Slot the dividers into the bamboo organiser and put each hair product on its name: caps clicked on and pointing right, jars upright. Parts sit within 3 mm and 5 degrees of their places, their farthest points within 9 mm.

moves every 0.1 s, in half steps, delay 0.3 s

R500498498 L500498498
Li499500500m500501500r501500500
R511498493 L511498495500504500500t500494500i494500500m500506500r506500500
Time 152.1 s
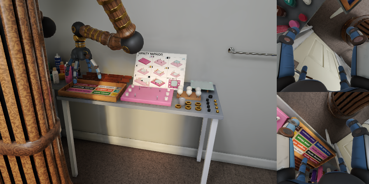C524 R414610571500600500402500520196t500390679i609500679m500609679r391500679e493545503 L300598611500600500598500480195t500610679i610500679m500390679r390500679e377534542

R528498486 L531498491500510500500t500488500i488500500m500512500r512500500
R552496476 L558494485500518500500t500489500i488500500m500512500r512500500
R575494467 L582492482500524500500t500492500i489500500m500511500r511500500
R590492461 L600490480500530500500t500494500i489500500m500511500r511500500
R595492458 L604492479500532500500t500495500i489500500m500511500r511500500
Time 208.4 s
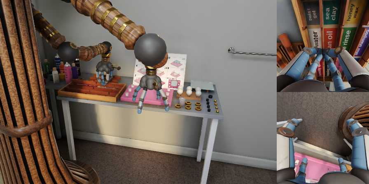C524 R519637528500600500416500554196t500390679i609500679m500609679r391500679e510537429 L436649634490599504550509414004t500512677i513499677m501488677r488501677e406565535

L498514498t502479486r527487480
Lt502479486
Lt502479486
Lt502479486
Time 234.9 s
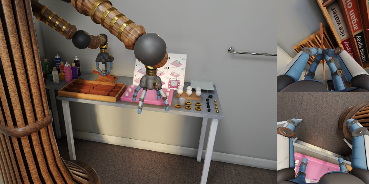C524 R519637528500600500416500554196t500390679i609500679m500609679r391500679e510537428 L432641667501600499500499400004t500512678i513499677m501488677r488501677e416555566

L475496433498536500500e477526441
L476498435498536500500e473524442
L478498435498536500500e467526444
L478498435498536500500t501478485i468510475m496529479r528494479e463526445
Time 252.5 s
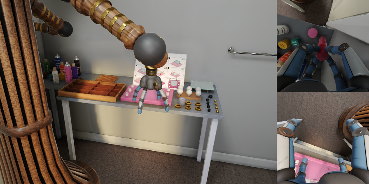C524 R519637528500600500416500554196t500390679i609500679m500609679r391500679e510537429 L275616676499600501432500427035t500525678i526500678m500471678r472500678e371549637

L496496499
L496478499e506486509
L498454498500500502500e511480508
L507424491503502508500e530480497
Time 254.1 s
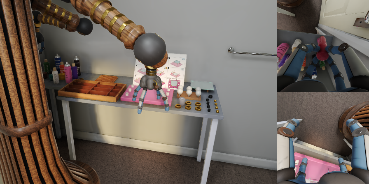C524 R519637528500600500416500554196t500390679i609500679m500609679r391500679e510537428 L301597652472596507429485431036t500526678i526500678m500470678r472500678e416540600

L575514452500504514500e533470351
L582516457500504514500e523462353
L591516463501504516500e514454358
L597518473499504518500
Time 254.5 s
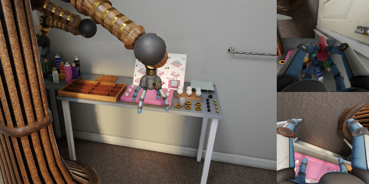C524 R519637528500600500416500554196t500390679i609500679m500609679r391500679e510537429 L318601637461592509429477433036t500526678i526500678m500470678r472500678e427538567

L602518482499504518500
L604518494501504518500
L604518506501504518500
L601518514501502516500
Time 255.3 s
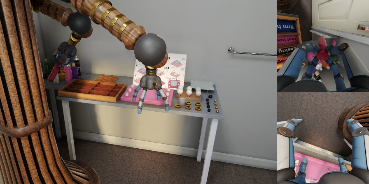C524 R519637528500600500416500554196t500390679i609500679m500609679r391500679e510537429 L361608630439579513434460437036t500526678i526500678m500470678r472500678e428527523

L596516533500504514500e503520544
L596516533501502516500e505518556
L594518534501502516500e504520564
L588520531500504514500e503520568
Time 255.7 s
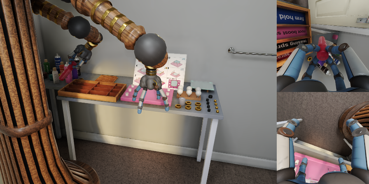C524 R519637528500600500416500554196t500390679i609500679m500609679r391500679e510537429 L384612637431570516438452438036t500526678i526500678m500470678r472500678e426533526

L569522524500502512500
L543522516499502508500
L517516507499502504500
L504506501
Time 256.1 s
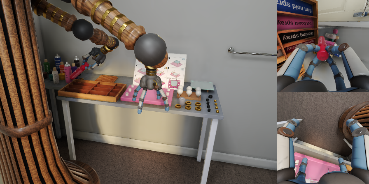C524 R519637528500600500416500554196t500390679i609500679m500609679r391500679e510537429 L403615643423562517443445439036t500526678i526500678m500470678r472500678e427537540

hold
hold
hold
hold
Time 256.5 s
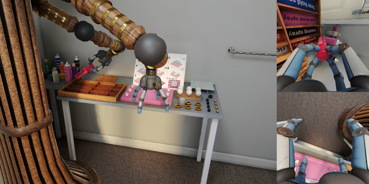C524 R519637528500600500416500554196t500390679i609500679m500609679r391500679e510537429 L412619647420557518445442440036t500526678i526500678m500470678r472500678e427539546

hold
L496498501502500502500
hold
L496502499
L493512497502504502500
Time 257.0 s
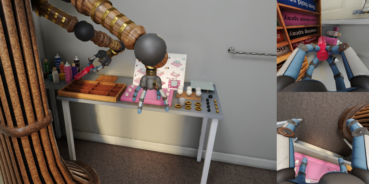C524 R519637528500600500416500554196t500390679i609500679m500609679r391500679e510537429 L412619647420558518445442440036t500526678i526500678m500470678r472500678e427539546

L492520499
L494524499502502502500
L498526498502502500500
L498526498t500483491i475500486m499526487r525500486
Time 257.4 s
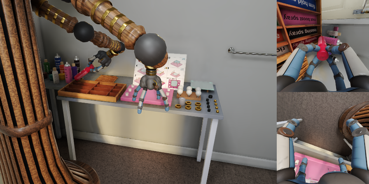C524 R519637528500600500416500554196t500390679i609500679m500609679r391500679e510537429 L412620647420558518444443440036t500526678i526500678m500470678r472500678e426541545

L496518499t500492496i487500494m500513494r512500494
L498506498500500500500t500501500i500500501m501500500r501500500e504496510
Li501500500m500499500r499500500e505492507
Lt500501500i501500500m500499500r499500500
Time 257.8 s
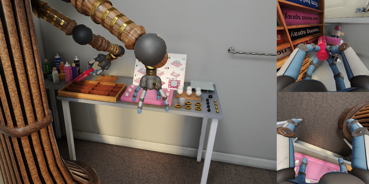C524 R519637528500600500416500554196t500390679i609500679m500609679r391500679e510537429 L411627647421557521443443440036t500526678i526500678m500470678r472500678e424544546

Lt500501499i501500499m500499499r499500499
L496498501t500502499i502500499m500498499r498500499
hold
Lt500501500m500499500r499500500
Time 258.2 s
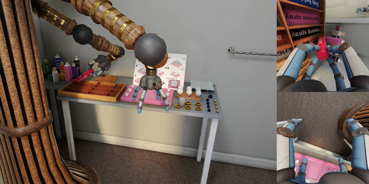C524 R519637528500600500416500554196t500390679i609500679m500609679r391500679e510537429 L411628647421557521443443440041t500528679i529500679m500468678r469500679e424544547

L502506498r501500500
L510518496498498500500r501500500
L514528498
L518534499498498500500i499501500
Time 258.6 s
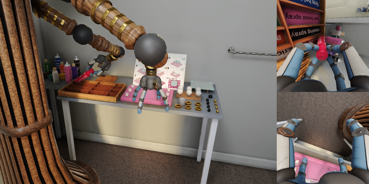C524 R519637528500600500416500554196t500390679i609500679m500609679r391500679e510537429 L411628647421557521443443440044t500530678i531499678m500466678r468500678e424544547

L518536497498496498500
L515538496
L512534496
L508530497
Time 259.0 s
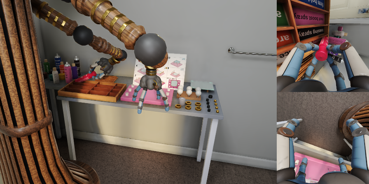C524 R519637528500600500416500554196t500390679i609500679m500609679r391500679e510537429 L415633646420557519445442440044t500530678i531499678m500466678r469500678e423546553

L504520497i498501499m500501500
L500508498
L498500500
Lt500502501i501501500m500499501r499500501
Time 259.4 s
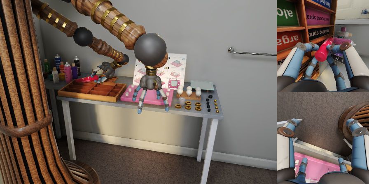C524 R519637528500600500416500554196t500390679i609500679m500609679r391500679e510537429 L418642645420557518445442440044t500530678i531500678m500466678r469500678e421549559

Lt500501500i499500500m499500500r500500501
Lt500496498i492500497m500508497r507500497
Lt500488495i482500492m500518492r517500492
Lt500483491i474500486m500526487r525500486
Lt500486493
Lm501523488r522500488
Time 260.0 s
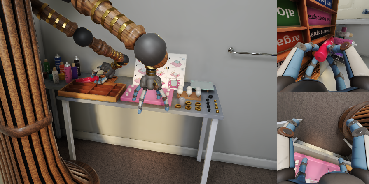C524 R519637528500600500416500554196t500390679i609500679m500609679r391500679e510537429 L418642646420558518445442440046t500531678i531500678m500465678r468500679e421549560

L492498499i477499488
L482498503m501522489e502498500
L474498504500500500500e502498498
L472498504t500488494i478499488m501521489r521500489e499502494
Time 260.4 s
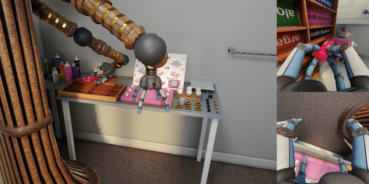C524 R519637528500600500416500554196t500390679i609500679m500609679r391500679e510537429 L418642646420557518445442440037t500526676i528501677m499469677r472500677e421549560

L478500503t500494497i489499495m500510495r510500495
Lt500501500i500500501m500500501r500501500
Li501500500m500499500r499500500
Lt500502500i501500500m500499500r499500500
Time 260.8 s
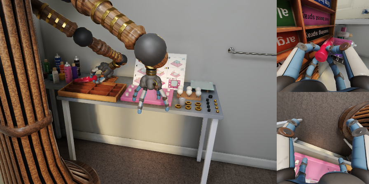C524 R519637528500600500416500555196t500390679i609500679m500609679r391500679e510537429 L414642646420557518445442440037t500526676i528501677m500469677r472500677e421549558

Lt500502500i501500499m500499499r498500500
L494498499t500504500i503500499m500498499r497501500
Lt500511501i511500500m500490500r489501501
Lt500514502i516500501m500485501r487500501
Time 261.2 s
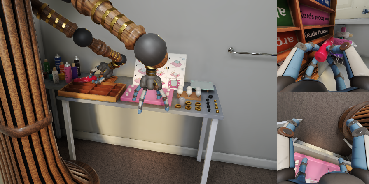C524 R519637528500600500416500555196t500390679i609500679m500609679r391500679e510537429 L414642647420557518445442440042t500528676i531500678m500466678r470500677e421549558

Lt500511502i515500501r489500501
Lt500506501i508500501m500492501
Lt500503501i504499501r497500501
hold
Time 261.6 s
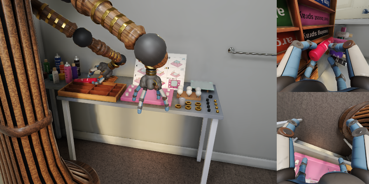C524 R519637528500600500416500554196t500390679i609500679m500609679r391500679e510537429 L413642647420557518445442440062t500538677i541500678m500457678r462500678e421550558

L496500501
L494500501i501498501m501496502
L494498499
L492498499i499498501m502497502
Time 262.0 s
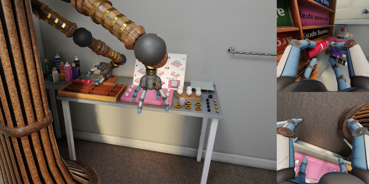C524 R519637528500600500416500554196t500390679i609500679m500609679r391500679e510537429 L413642647420557518445442440072t500545679i547501679m499453678r455500679e421549558

L492498499i499499500
L492496501i498500500m502499501
L492496501i498501499m502500500
Lm502501500
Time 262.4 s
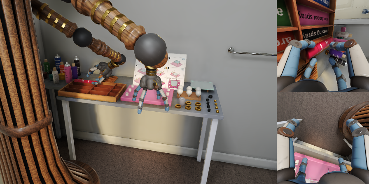C524 R519637528500600500416500554196t500390679i609500679m500609679r391500679e510537429 L412642647420558518445442440075t500545679i547499680m499451680r455500679e421549557

L496496499m501502499
hold
Lm499503499
Lm499503500
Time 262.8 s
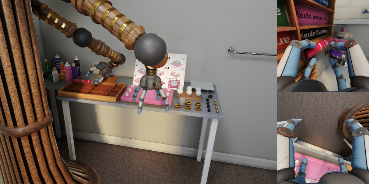C524 R519637528500600500416500554196t500390679i609500679m500609679r391500679e510537429 L412641647420558518445442440075t500545679i545500679m501450680r455500679e421549556

Lm499503500
hold
hold
L496496501
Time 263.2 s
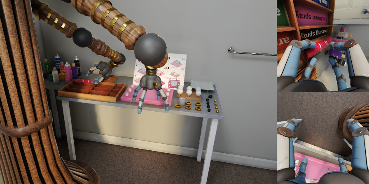C524 R519637528500600500416500554196t500390679i609500679m500609679r391500679e510537429 L412641647420557518445442440072t500545679i545500679m501453679r455500679e421549556

L496480499
L492462503502500498500t500497500i498500500m500503500r503500500
L474452526507494491500t500495500i495500500m500506500r505500500e517474489
L452452552511488482500t500495500r505500500e519468503
L438456567513484478500t500496500i495500500m500504500r504500500e517472516
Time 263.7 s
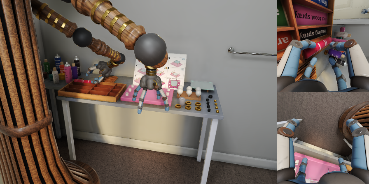C524 R519637528500600500416500554196t500390679i609500679m500609679r391500679e510537429 L411640647420557518445442440071t500545679i545500679m500455679r455500679e421549555

L431462574514484475500t500496499i496500499m500505499r505500499e515474528
L429464576514482475500t500492497i489500496m500512496r512500496e514472540
L431464574514482475500t500501500i499500500m499500500r501500500e514470550
L428466572514480475500t500503501m500497501r497500501e511470557
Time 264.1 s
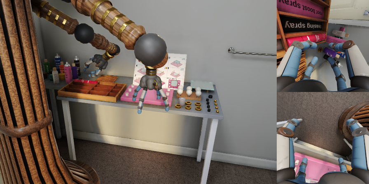C524 R519637528500600500416500554196t500390679i609500679m500609679r391500679e510537429 L405631655425564517444451433060t500540679i541500679m500460679r460500679e425543554

L426464568512480474500e508466566
L421464567512480474500e505462572
L417464564512478476500e502460579
L414466558510476476500e497458585
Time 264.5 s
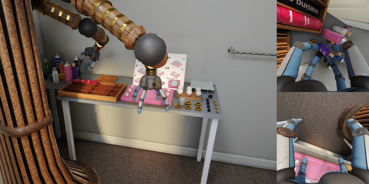C524 R519637528500600500416500554196t500390679i609500679m500609679r391500679e510537429 L390624671436576514447469421051t500536678i535500677m500466678r466500677e428536565

L413466554508476474500e490456591
L410464549508476474500e484454592
L406464543508476476500e477452597
L403466540506476477500
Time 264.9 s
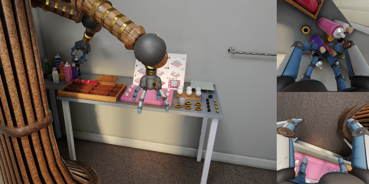C524 R519637528500600500416500554196t500390679i609500679m500609679r391500679e510537428 L371615687452587510459487410057t500539679i538500678m500462679r462500679e429526583

L402466534504474477500
L399466528503474477500e449458601
L396468522503474477500e441452602
L396470522503474477500e431458600
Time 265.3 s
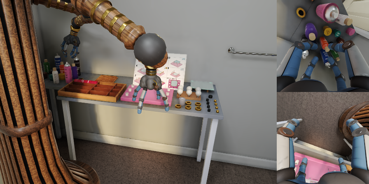C524 R519637528500600500416500554196t500390679i609500679m500609679r391500679e509537428 L351608698467594507475499403057t500539679i538500678m500462679r462500679e423516605

L398474520501474478500e420464598
L398492520499474478500e408474596
L402518520497474478500e397492589
L423552514498480484500e411516565
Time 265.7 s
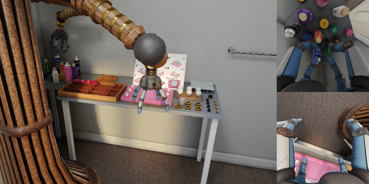C524 R519637528500600500416500554196t500390679i609500679m500609679r391500679e509537428 L333602703481598504493503400057t500539679i538500678m500462679r462500679e410506628

L449580510500488490500
L476598504501494496500
L492602499e468560505
L500600498
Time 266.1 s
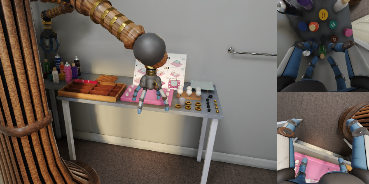C524 R519637528500600500416500554196t500390679i609500679m500609679r391500679e509537428 L310605708498600500515500401057t500539679i538500678m500462679r462500679e389504646

L500590498
L499572496
L500548498e488526498
L500524500
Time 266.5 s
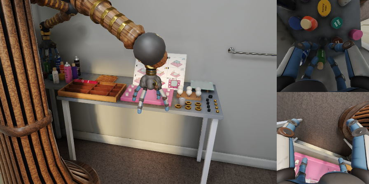C524 R519637528500600500416500555196t500390679i609500679m500609679r391500679e509537428 L307625708500600499518499402057t500539679i538500678m500462679r462500679e381516648

L498506498
hold
hold
hold
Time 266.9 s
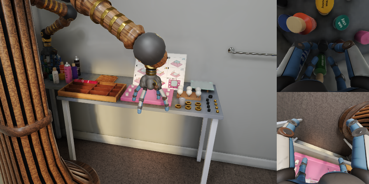C524 R519637528500600500416500554196t500390679i609500679m500609679r391500679e509537428 L307639708500600500517500402057t500539679i538500678m500462679r462500679e378523648

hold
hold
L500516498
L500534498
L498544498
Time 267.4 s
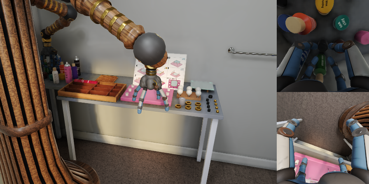C524 R519637528500600500416500554196t500390679i609500679m500609679r391500679e509537428 L307639708500600500517500402057t500539679i538500678m500462679r462500679e379523647

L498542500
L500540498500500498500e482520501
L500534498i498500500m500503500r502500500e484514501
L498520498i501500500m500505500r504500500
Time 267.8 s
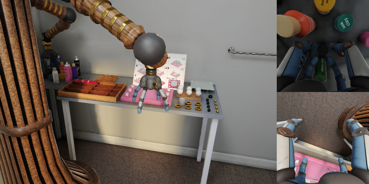C524 R519637528500600500416500554196t500390679i609500679m500609679r391500679e509537428 L307646708499600500517500401057t500539679i538500678m500462679r462500679e377527647

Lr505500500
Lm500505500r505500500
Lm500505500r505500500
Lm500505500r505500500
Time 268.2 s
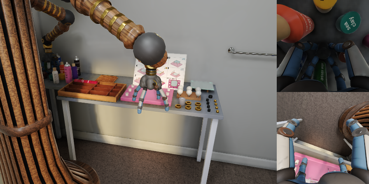C524 R519637528500600500416500555196t500390679i609500679m500609679r391500679e509537428 L307652708500600499517499401054t500539679i538500678m500465679r464500679e374530647

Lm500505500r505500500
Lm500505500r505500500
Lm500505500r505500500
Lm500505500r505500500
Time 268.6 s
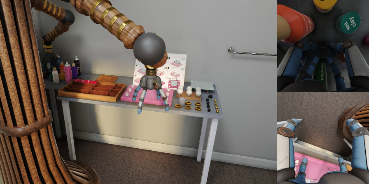C524 R519637528500600500416500554196t500390679i609500679m500609679r391500679e509537428 L308652708500600500517500401048t500539679i539500679m500471679r470500679e374530647

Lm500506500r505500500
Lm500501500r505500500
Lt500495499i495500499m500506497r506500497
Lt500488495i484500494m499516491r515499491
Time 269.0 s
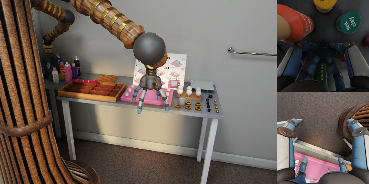C524 R519637528500600500416500554196t500390679i609500679m500609679r391500679e509537428 L308652708500600500517500401044t500539679i539500679m500476679r475500679e374530647

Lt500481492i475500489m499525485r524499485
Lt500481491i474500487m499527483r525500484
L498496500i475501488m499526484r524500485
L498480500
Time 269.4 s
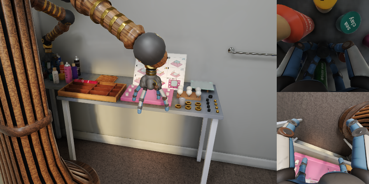C524 R519637528500600500416500554196t500390679i609500679m500609679r391500679e509537428 L308652708500600500517500401039t500537678i537500678m501478678r479500678e374530647

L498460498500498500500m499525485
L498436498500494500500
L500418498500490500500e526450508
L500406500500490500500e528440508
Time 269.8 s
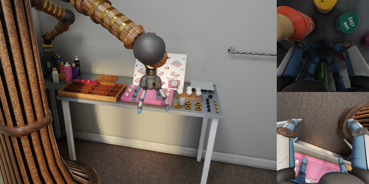C524 R519637528500600500416500554196t500390679i609500679m500609679r391500679e509537428 L307650708500600500517500401037t500536678i536499677m501479678r479501677e374530647

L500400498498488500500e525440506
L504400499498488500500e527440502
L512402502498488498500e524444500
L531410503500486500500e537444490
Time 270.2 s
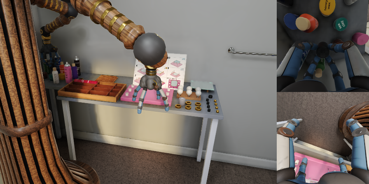C524 R519637528500600500416500554196t500390679i609500679m500609679r391500679e509537428 L308631708500600500524500403037t500536678i536499677m501479678r479501677e380519648

L551424504500486500500i475502488r523499486
L574448507498486500500
L589472510498486500500
L597490511498488500500e545490467
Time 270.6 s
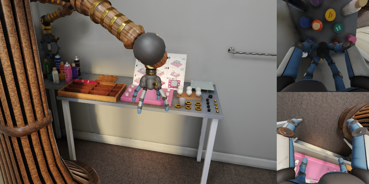C524 R519637528500600500416500554196t500390679i609500679m500609679r391500679e509537428 L311612708500600501533501406037t500536678i536499677m501479678r479501677e388506647

L597494511500490498500e541490467
L597494511500490498500e543490463
L597496509500490500500e539490466
L593498510500490500500
